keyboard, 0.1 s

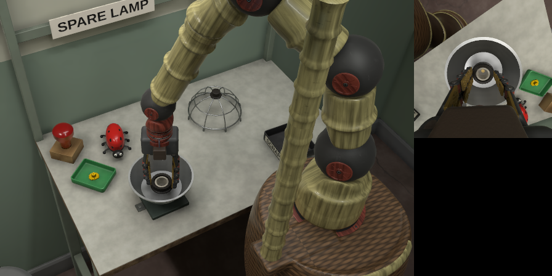R -77 1148 907, 0 100 0, -100 0 -3, 55. Camera 1241, 3 74 68, 100 -4 0

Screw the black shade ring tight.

> e12 x4
